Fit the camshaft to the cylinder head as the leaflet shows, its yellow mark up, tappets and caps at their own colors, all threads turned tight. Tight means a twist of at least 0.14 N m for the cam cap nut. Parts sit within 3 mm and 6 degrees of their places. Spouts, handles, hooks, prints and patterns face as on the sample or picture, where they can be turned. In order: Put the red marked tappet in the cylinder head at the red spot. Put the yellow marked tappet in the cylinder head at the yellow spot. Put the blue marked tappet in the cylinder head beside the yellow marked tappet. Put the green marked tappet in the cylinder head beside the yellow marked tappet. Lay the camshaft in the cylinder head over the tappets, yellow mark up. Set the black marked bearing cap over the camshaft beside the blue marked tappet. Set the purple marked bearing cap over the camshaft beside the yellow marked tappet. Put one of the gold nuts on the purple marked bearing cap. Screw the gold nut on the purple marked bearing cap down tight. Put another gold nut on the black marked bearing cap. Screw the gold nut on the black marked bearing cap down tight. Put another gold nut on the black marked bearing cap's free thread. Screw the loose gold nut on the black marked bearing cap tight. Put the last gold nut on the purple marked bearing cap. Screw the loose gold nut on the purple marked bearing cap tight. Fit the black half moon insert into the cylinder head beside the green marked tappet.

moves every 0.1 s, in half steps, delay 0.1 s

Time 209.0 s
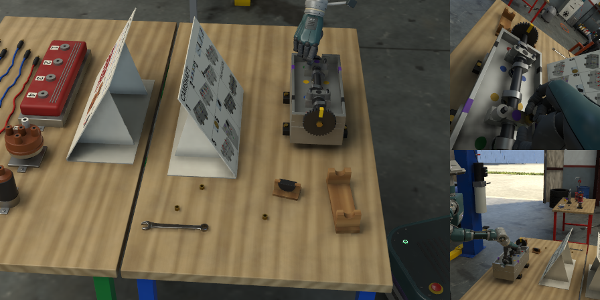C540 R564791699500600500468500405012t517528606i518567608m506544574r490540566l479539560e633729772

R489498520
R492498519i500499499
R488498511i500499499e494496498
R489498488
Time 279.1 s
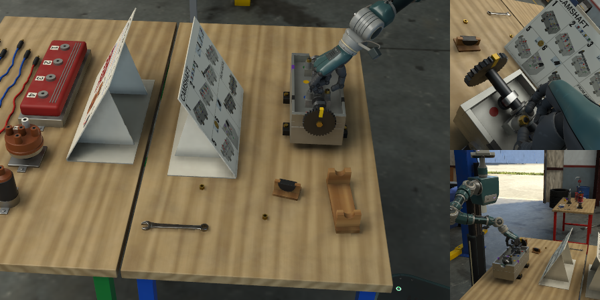C540 R572791657500600500404500473012t516528607i517567608m506543572r490540561l478540555e660721713

Rr500500502l500499504
Rr500500502
Rr500500502
R500498497r500500502
R501488496r500500502
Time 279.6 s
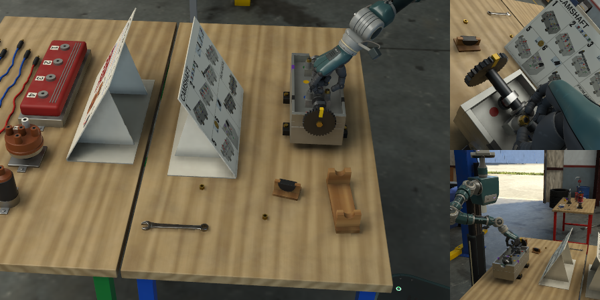C540 R572791657500600500404500473012t517528607i518566608m506544574r490540565l478539559e660721713

R503476497
R504456498502504501500
R507444504502510501500e511470512
R521460512500530500500
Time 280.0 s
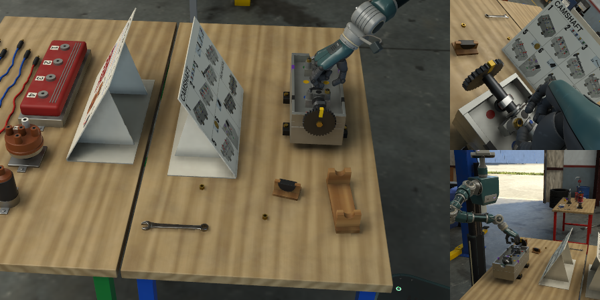C540 R573783657500600500403500476012t517528607i518566608m506544574r490540566l478539559e661717714

R532484521500548500500
R538498526500558500500
R540500527500560500500
R540500527500560500500
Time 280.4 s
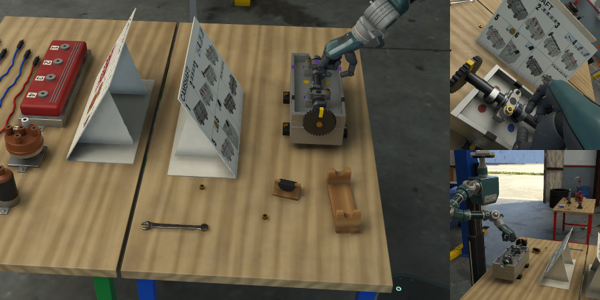C540 R580781663500600500401500515012t517528607i518566608m506544574r490540566l478539559e667719714

R540500527500560500500
R540500527501562498500
R540500527503562500500
R538498526503560500500
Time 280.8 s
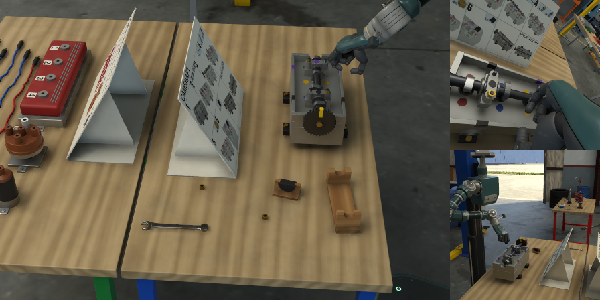C540 R589781669500600500417500556012t517528607i518566608m506544574r490540566l478539559e670722713

R538498526500560500500e500508497
R538500526500560500500e497506497
R538500526501558498500
R534500522501550498500
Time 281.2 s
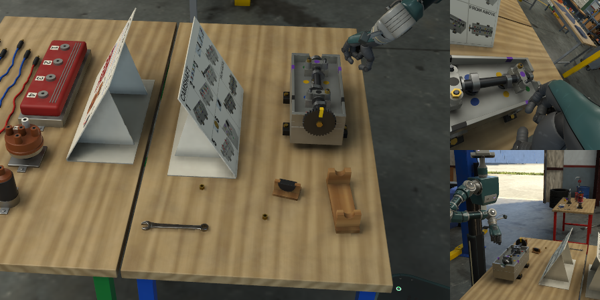C540 R597781676499600500449500586012t517528607i518566608m506544574r490540566l478539559e670724712

R527500517501542498500
R520500511500530500500
R511500506500518500500
R506500502
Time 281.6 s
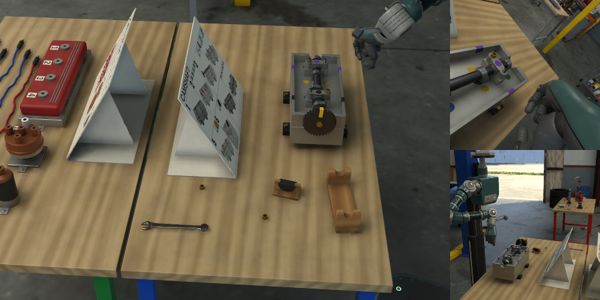C540 R601781679499600500470500595012t517528607i518566608m506544574r490540566l478539559e670726711

hold
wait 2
B499502500
B496506500
B491513500
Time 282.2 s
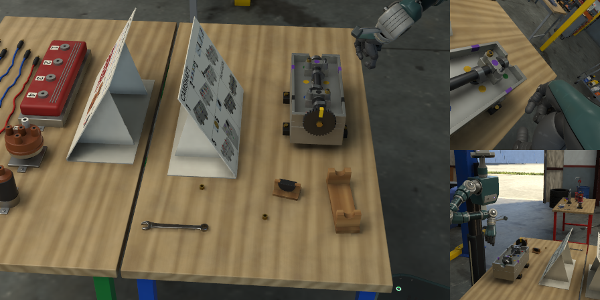C540 R601781679500600500470500596012t517528607i518566608m506544574r490540566l478539559e670726710

B486520500
B481527500
B477534500
B473539501
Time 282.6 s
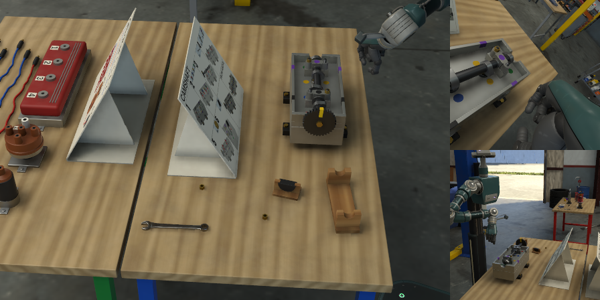C540 R603781668500600500470500595012t517528607i518566608m506544574r490540566l478539559e672726697

B470544501
B466548501
B464553500
B462555500
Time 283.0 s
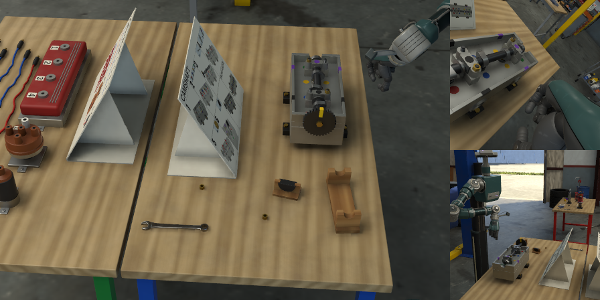C540 R607781645500600500470500595012t517528607i518566608m506544574r490540566l478539559e676726673

B460558500
B459559500
B458560500
B459560500
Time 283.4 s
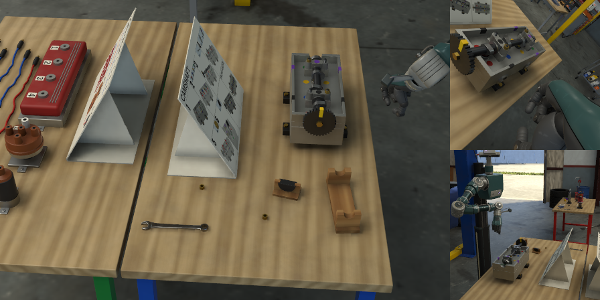C540 R612781615500600500470500595012t517528607i518566608m506544574r490540566l478539559e682726644

B459559501
B461557501
B462555501
B465552500
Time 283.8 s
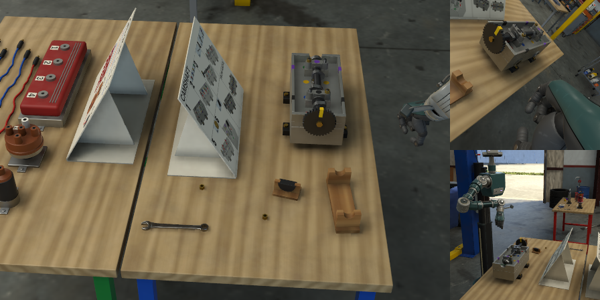C540 R618781586500600500470500595012t517528607i518566608m506544574r490540566l478539559e687726615

B467548500
B470543500
B474537500
B478531500
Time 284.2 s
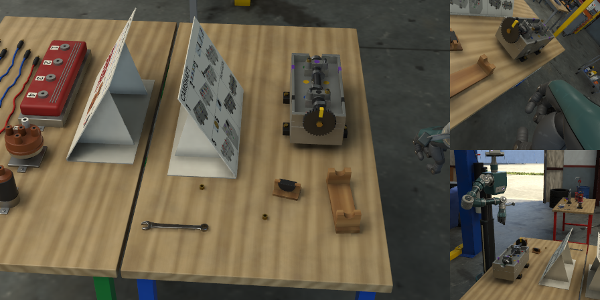C540 R622781562500600500470500595012t517528607i518566608m506544574r490540566l478539559e691726592

B483525500
B487519500
B492512500
B496506500
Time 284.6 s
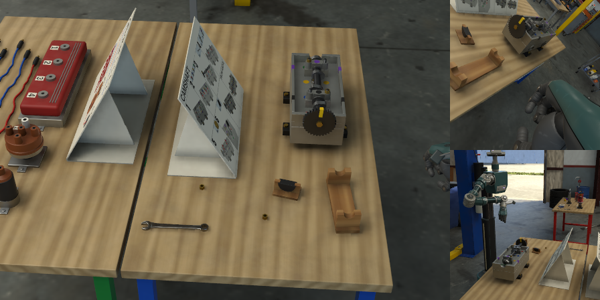C540 R624781550500600500470500595012t517528607i518566608m506544574r490540566l478539559e693726582

B502507501
B508515501
B515528500
B520541500
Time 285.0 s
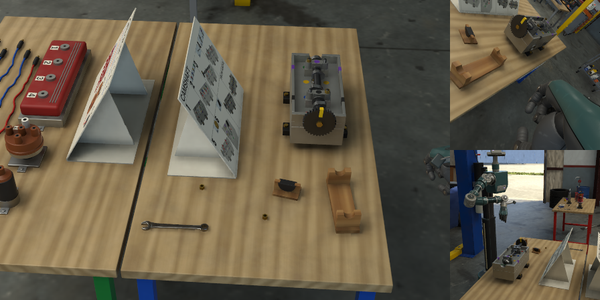C540 R622781548499600500470500595012t517528607i518566608m506544574r490540566l478539559e688726578

B524551501
B526556502
B528558501
B528557501
